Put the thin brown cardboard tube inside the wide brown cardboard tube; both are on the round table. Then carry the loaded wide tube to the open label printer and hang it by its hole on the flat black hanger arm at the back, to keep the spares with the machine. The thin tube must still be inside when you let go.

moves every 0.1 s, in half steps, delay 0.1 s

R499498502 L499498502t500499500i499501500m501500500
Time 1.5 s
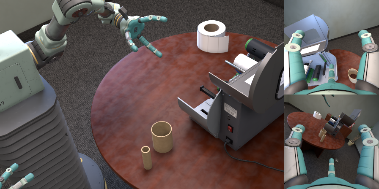C544 R401713387572507569569501427142t500418647i571541647m429541647e298688378 L494683503565507425426482435142t500582647i571459647m429459647e437634498

L497502501501502498500t500491500i492505500m508505500
L497508497503506497500t500488500i490506500m510506500
L493520489506512494500t500489500i490505500m510506500e508492528
R499496504 L491534482511518491500t500492500i490505500m509505500e515492539
L489546475514526488500t500494500i490505500m510506500
L487558468518532485500t500495500i491506500m510505500
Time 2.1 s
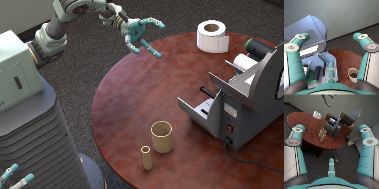C544 R401713387572507569569501427142t500418647i571541647m429541647e298688378 L493686501561508421422486438120t500568647i558466647m441466647e438632503

L485566463520536483500t500495500i491506500m510505500
L483570461523538482500t500493500i490506500m510506500
L483570461523538482500t500492500i490506500m510506500
L483568461523540482500t500491500i490506500m510506500
L483566461522538484500t500492500i490506500m510506500
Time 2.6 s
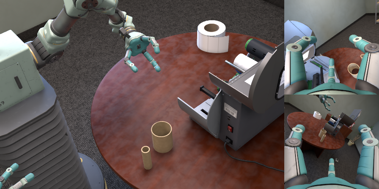C544 R401713387572507569569501427142t500418647i571541647m429541647e298688378 L490700492541514410409504460090t500558647i544475647m457475647e446635511

L483566461522538484500t500492500i496502500m504503500
L484568459523538482500t500492500i495502500m505503500
L484568459521538482500t500489500
L484568459521538482500t500498499i496502499m504502499
L482566458520538483500t500495499i491505498m508505498
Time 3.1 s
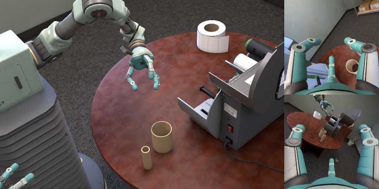C544 R401713387572507569569501427142t500418647i571541647m429541647e298688378 L486716483516525405403521489066t500544647i534480647m466480647e453643507

L482566458522536484500t500499500i499501500m501501500
L484564459522532484500t500494499i497502499m503502499
L485564463522528484500t500497500i504498501m496498501
L488562467521522486500
L489560469521516488500
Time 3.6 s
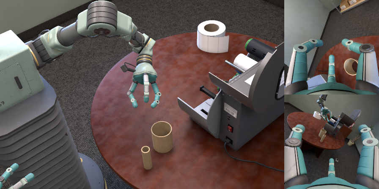C544 R401713387572507569569501427142t500418647i571541647m429541647e298688378 L483731474496540408407532518056t500538646i530483646m470483646e456653496

L491558470521512488500
L490558472521510488500
L490558472521508488500
L490558472520508490500
L490558472520508490500
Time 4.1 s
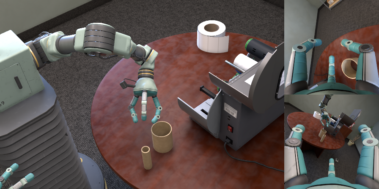C544 R401713387572507569569501427142t500418647i571541647m429541647e298688378 L481745468491554416413536533060t500538646i533481647m467481647e452663482

L492554474520508490500
L493548477518506491500
L493538483515506492500
L496526488510504495500
L497514495
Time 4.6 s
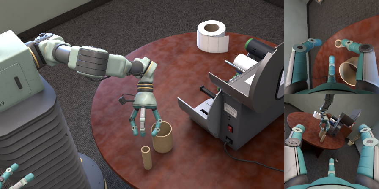C544 R401713387572507569569501427142t500418647i571541647m429541647e298688378 L479757462490566425417537543060t500538646i533481647m467481647e446674469

hold
L499500502
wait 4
L499496504
hold
hold
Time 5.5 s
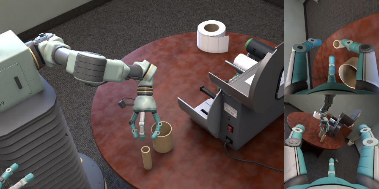C544 R401713387572507569569501427142t500418647i571541647m429541647e298688378 L479759461491568427418536544060t500538646i533481647m467481647e444676467

hold
L498506499t500497500i498502500m503501500
L498516493i495503499m505502499
L497532484i498501500m502501500
L499544477501500498500t500498500i496502499m504502499
L499548472t500498500i498501500m501501500
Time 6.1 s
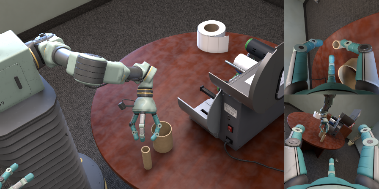C544 R401713387572507569569501427142t500418647i571541647m429541647e298688378 L479761460491568427418536544054t500535646i530483646m470483646e444678466

L499544472i497502499m503502499
L498530480t500496499i495503499m505503499
L498518487t500499500i499501500m501501500
L497508495t500496499i496502499m504502499
Lt500501501i503498501m497498501
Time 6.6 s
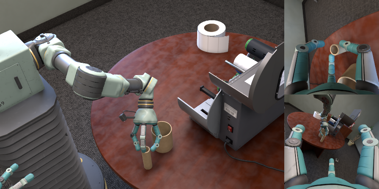C544 R401713387572507569569501427142t500418647i571541647m429541647e298688378 L478770455491568427418537545045t500532646i525485646m474485646e442687461

hold
Lt500498501i499501501m501501501
Lt500490500i495503500m506504500
Lt500498500i498501500m502501500
Lt500496498i494503498m506503498
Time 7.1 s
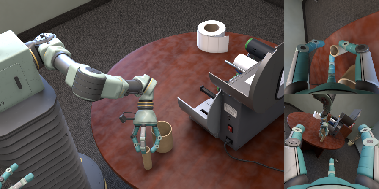C544 R401713387572507569569501427142t500418647i571541647m429541647e298688378 L478771454491568427418537545041t500528647i525486646m475486646e441688461

Lt500499500i496502500m499500500
Lt500501500m499500500
Li498501501
Lt500497499i498501499m505503499
Lt500495499i497502498m507504498
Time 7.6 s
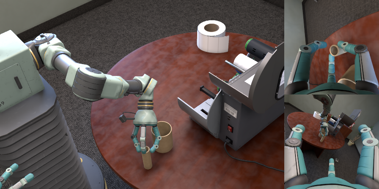C544 R401713387572507569569501427142t500418647i571541647m429541647e298688378 L478771454491568427418537545037t500528646i520488646m476486646e441688461

hold
Lt500496499i498501499
Lt500496499m503504499
Li499501500
Lm503505499
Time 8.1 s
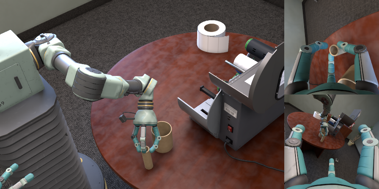C544 R401713387572507569569501427142t500418647i571541647m429541647e298688378 L478771454491568427418537545031t500525646i517490644m479486646e441687461

L499496502
L499488502
L499478502
L499458502500498500500e491470501
L499440504e488454504
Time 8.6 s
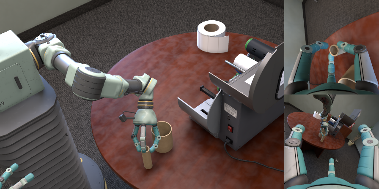C544 R401713387572507569569501427142t500418647i571541647m429541647e298688378 L478769454491568427418537545030t500525646i516491644m479487646e441686461

L499418502500496500500e481436506
L499404504
L499396502500496500500
L501396504500496500500
L508408513500494500500
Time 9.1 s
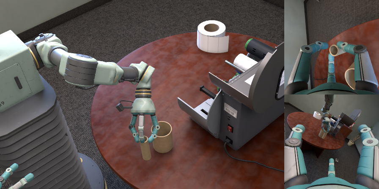C544 R401713387572507569569501428142t500418647i571541647m429541647e298688378 L478753454493568427418537543030t500525646i516491644m479487646e437673463

L517422526500492500500
L530446544497488501500
L540466557497484501500
L550488571497482501500
L556498579500482500500
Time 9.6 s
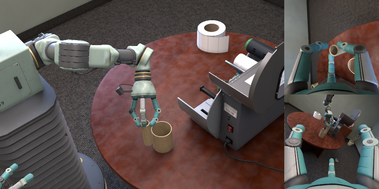C544 R400713387572507569569501427142t500418647i571541647m429541647e298688378 L482738460498568427414537537030t500525646i516491644m479487646e436662467

L555504577500484500500m503506498e557506544
L547504568500486500500e548506539
L532502549500488500500e533506528
L520500534
L511498518501496498500
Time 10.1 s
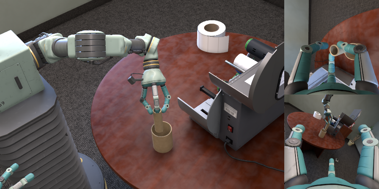C544 R401713387572507569569501427142t500418647i571541647m429541647e298688378 L493739475506568427411536526031t500525646i516491644m478487646e447662477

hold
hold
hold
L497508501
L499522502
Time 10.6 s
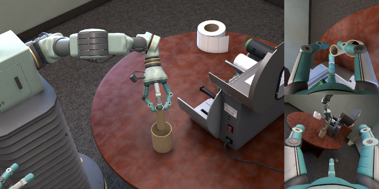C544 R401713387572507569569501427142t500418647i571541647m429541647e298688378 L495739477508568427410537525031t500525646i516491644m478488646e448662478

L499548502
L499568502500498500500
L499588504
L499596504
L499594504
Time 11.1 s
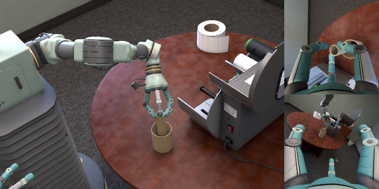C544 R401713387572507569569501427142t500418647i571541647m429541647e298688378 L495749477508568427410537524031t500525646i516491644m478488646e452670476

L499584502
L497566501500500500500e515558494
L499548502e513542500
L499530504e508528501
L497518501
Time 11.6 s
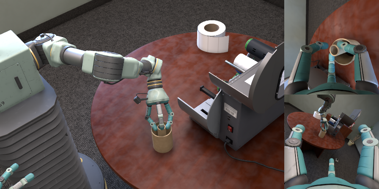C544 R401713387572507569569501427142t500418647i571541647m429541647e298688378 L495767477508568427410537524031t500525646i516491644m478488646e457684476

L497506501
hold
hold
L499498502
hold
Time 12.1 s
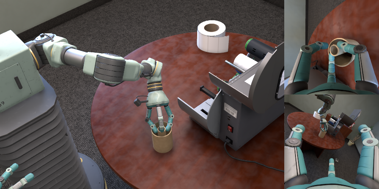C544 R401713387572507569569501427142t500418647i571541647m429541647e298688378 L495769477508568427410537524030t500525646i516491644m478488646e457686476

Lt500497499m503504499
Lt500499500m501501500
Lt500501500i501500500m499500500
Lt500502500i502499500m498499500
Lt500503500i503498500m497499500
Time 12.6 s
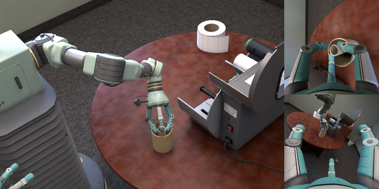C544 R401713387572507569569501427142t500418647i571541647m429541647e298688378 L495769477508568427410537524032t500526647i516491644m478487647e457686476

hold
Lt500501500
Lm498500500
hold
L499494502
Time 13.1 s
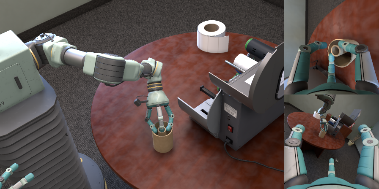C544 R401713387572507569569501427142t500418647i571541647m429541647e298688378 L495769477508568427410537524037t500529647i519489644m476486647e457686476

L499492502t500503500i505497501m495498500
L499486502i506496502m494498500
L497482501t500503500i507496502m496498500
L499478502t500505500i508495501m496498500
L499478504t500503500m498499500
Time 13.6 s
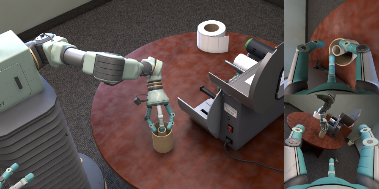C544 R401713387572507569569501427142t500418647i571541647m429541647e298688378 L495767477508568427410537524048t500532647i526485646m471484647e457685476

L499480504502500501500t500508500i509495500m494496500
L498484506504500501500t500503500i504498500m498498500
L498488506506500500500t500509500i508495500m492495500
L498492508506500500500t500503500i503498500m497498500
L498494508506500500500t500511500i509495500m491495500
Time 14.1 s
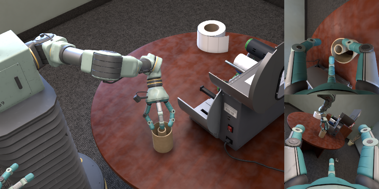C544 R401713387572507569569501427142t500418647i571541647m429541647e298688378 L495764477508570429410536525067t500542647i536479647m464479647e456682475

L498494508506500502500t500503500i503498500m497498500
L498494508506500502500t500510500i509495500m491495500
L498496508506500500500t500503500i504498500m497498500
L498498506506500500500t500511500i510494500m490494500
L498498506t500509500i508495500m492495500
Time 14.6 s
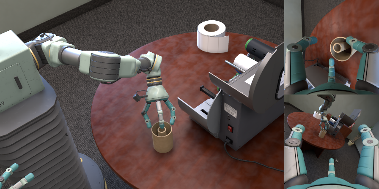C544 R401713387572507569569501427142t500418647i571541647m429541647e298688378 L495764479508573432410534527086t500551647i544475647m456475647e454682474

Li507496500m493496500
L499496504502502501500
hold
hold
L499498502
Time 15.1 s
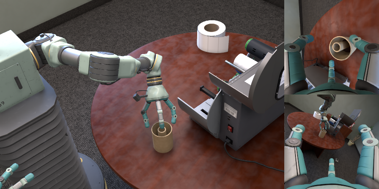C544 R401713387572507569569501427142t500418647i571541647m429541647e298688378 L495764479507575434410533528104t500560647i552470647m448470647e453682473

L499500502t500501500i501499500m499499500
L499506502
L499516502
L499536502
L499552502t500499500
L499566502t500495500i495503500m505503500
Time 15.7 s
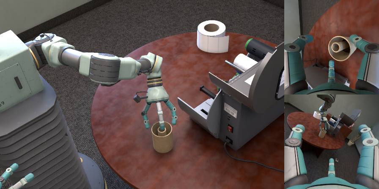C544 R401713387572507569569501427142t500418647i571541647m429541647e298688378 L495766479507574434410533528105t500561647i552469647m448470647e454684473

L501566503t500499500i499501500m501501500
L501560503t500496500i495503500m505503500
L499548502t500501500i501500500m499500500
L499534502
L497520501
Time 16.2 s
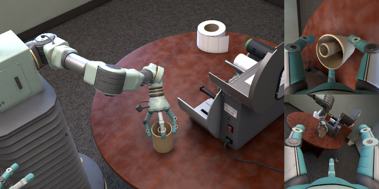C544 R401713387572507569569501427142t500418647i571541647m429541647e298688378 L495780479506574434410533528098t500557647i549472647m451472647e456696473

hold
hold
L499498502
L499498502t500496500i497502500m503502500
Lt500489500i490506500m510505500
Lt500496500i496502500m504502500
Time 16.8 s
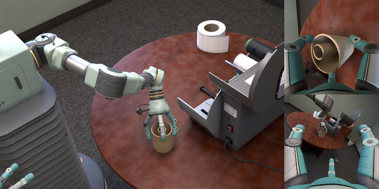C544 R401713387572507569569501427142t500418647i571541647m429541647e298688378 L495783479507574434410533528100t500558647i550471647m450471647e456699473

Lt500503500i500499500m500500499
Lt500500499i495503500m505503500
Lt500494499i489507499m511507499
Lt500489499i484509498m515509498
Li487507499
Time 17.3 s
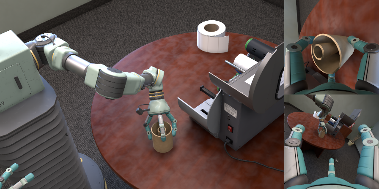C544 R401713387572507569569501427142t500418647i571541647m429541647e298688378 L495783479507575434410533528089t500554646i545475647m455474647e456699473

L500498500498498499500i491505500m513508499
Lt500490500i494503500m512509499
hold
Lm511510499
L497498501500502500500
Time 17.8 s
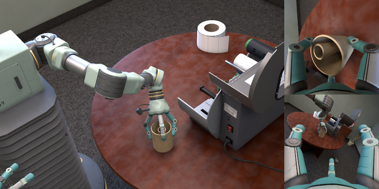C544 R401713387572507569569501427142t500418647i571541647m429541647e298688378 L495783479507574434410533527084t500553647i540477647m457474646e456699473

L498498499503504499500e497498497
L499498497507510498500
L500496494515518494500m510511498
L499494491521528492500
L497494489524534491500m510512498
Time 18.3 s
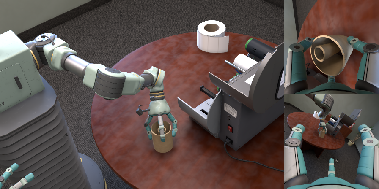C544 R401713387572507569569501427142t500418647i571541647m429541647e298688378 L495783478504578437412533535083t500553647i539478647m457474646e455698472

L497492491523538489500
L496492492521540488500
L496490494518542485500
L495492496516544484500i497502499m510512498
L493492496514544482500
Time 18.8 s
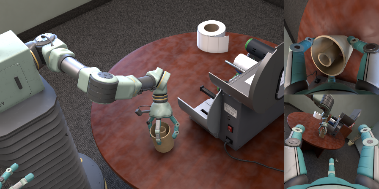C544 R401713387572507569569501427142t500418647i571541647m429541647e298688378 L494782477495587451430532564083t500553647i538478647m456475646e450698466

L493492496514544482500
L492492498513544481500
L492494499511544480500
L492494499509544480500t499489499i499501500m510513498e480494485
L489496501509542480500e478490484
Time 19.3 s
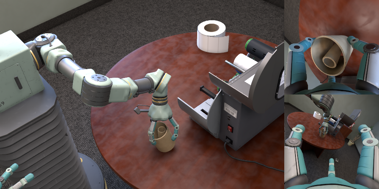C544 R401713387572507569569501427142t500418647i571541647m429541647e298688378 L493781476493592462459533585083t500553647i538478646m456476646e445697463

L489496503507542479500e478494484
L486496504505544478500e478498484
L486496504503544478500e481496487
L483496507503544478500
L483498507501544477500
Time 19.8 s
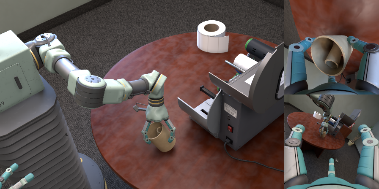C544 R401713387572507569569501427142t500418647i571541647m429541647e298688378 L490781476497594467494532594083t500553647i538478646m456476646e441695460

L484498511501542477500t499490499i500502500m511513498
L485500514499542477500
L485500514497542476500
L484502516495540475500
L484502516494534473500
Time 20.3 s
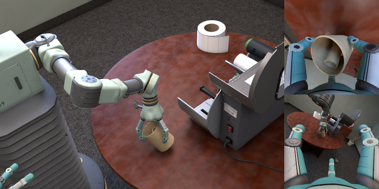C544 R401713387572507569569501427142t500418647i571541647m429541647e298688378 L487781478503594467529530591083t500554646i539479646m456476646e438693458

L484502518492528472500
L484504518490524472500
L484504516490520473500
L487504513490514478500
L492502510492510485500
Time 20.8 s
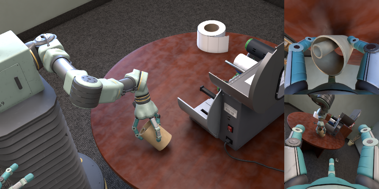C544 R400713387572507569569501427142t500418647i571541647m429541647e298688378 L484782481515590460552527581083t500554646i539479646m456476646e438693458

hold
L497498503499502497500
hold
hold
L499498502
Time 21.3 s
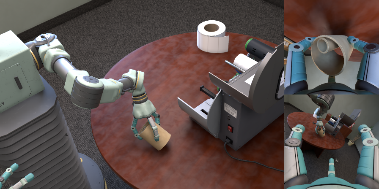C544 R401713387572507569569501427142t500418647i571541647m429541647e298688378 L484783482518589457556526579083t500554646i539479646m456476646e439694458

hold
L499498504499502497500
L498500506497504495500
L495502509493508489500e517502512
L492504512489516482500
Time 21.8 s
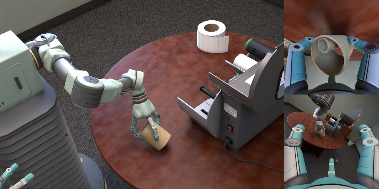C544 R401713387572507569569501427142t500418647i571541647m429541647e298688378 L483783482519588456557526578083t500554646i539479646m456476646e439694458

L491506516485522476500
L490510518480526470500
L491512520478526470500
L493514521476526469500
L495512522476528469500
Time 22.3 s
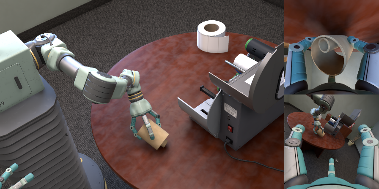C544 R401713387572507569569501427142t500418647i571541647m429541647e298688378 L482785484526577442574523564083t500554646i539479646m457476646e448696465

L497512522476528471500e570534569
L497506522474528470500e567536577
L499498521473528472500
L501488523473526472500
L505476531475526473500
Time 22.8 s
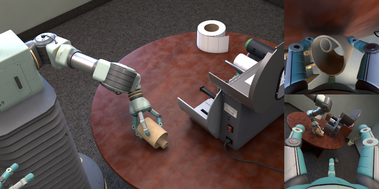C544 R401713387572507569569501427142t500418647i571541647m429541647e298688378 L481786488528559424588515544083t500554646i539479646m457476646e464702481

L507468544482522473500
L508464559492518474500
L508464578502510475500
L508462597513504475500
L511462613519500473500
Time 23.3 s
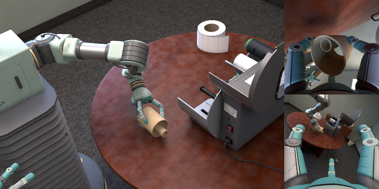C544 R401713387572507569569501427142t500418647i571541647m429541647e298688378 L483780499527547416595501531083t500554646i539479646m457476646e476697506

L515462621524496472500e514452578
L527462616526496473500
L543462607523496474500
L563464590523496474500
L585466574521496475500
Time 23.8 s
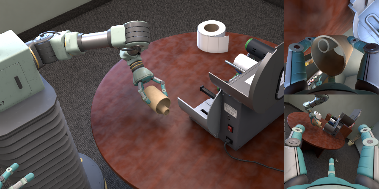C544 R401713387572507569569501427142t500418647i571541647m429541647e298688378 L490772523539554425592477531083t500554646i539479646m457476646e479688523

L600466560520496477500
L610468551518496478500
L606470541517496480500
L594474533514496483500
L573478526511496487500
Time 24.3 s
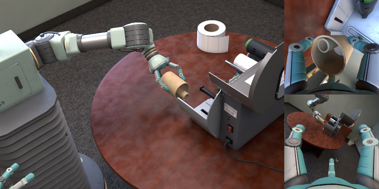C544 R401713387572507569569501427142t500418647i571541647m429541647e298688378 L512766536549557434586458528083t500554646i539479646m457476646e479688521

L551484519508498490500
L530488512
hold
hold
hold
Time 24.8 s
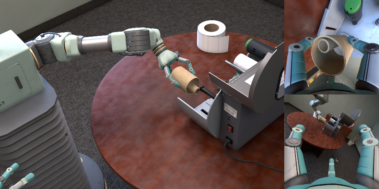C544 R401713387572507569569501427142t500418647i571541647m429541647e298688378 L521764539553558437584452527083t500554646i539479646m457476646e479691519

hold
L498496499
hold
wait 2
L501496496
L506496489501498498500
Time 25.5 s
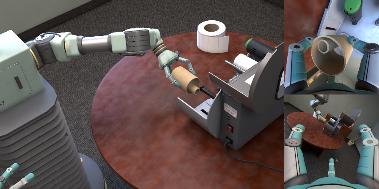C544 R401713387572507569569501427142t500418647i571541647m429541647e298688378 L521764539553558438584452527083t500554646i539479646m457476646e479692519

L516496476
L526496466
L535496452
L541496446500498500500
L546496437
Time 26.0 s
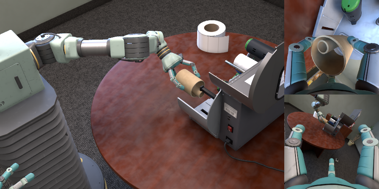C544 R401713387572507569569501427142t500418647i571541647m429541647e298688378 L526764532554557438583452527083t500554646i539479646m457476646e478694513

L549496434
L550496430
L550494430
L547496435
L542496442
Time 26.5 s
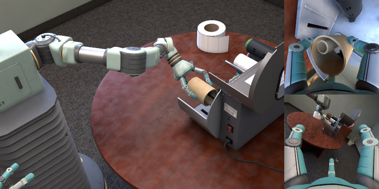C544 R401713387572507569569501427142t500418647i571541647m429541647e298688378 L538764518554558438583452528083t500554646i539479646m457476646e474700501

L533498452
L528498461
L521500469
L516502476
L511506485
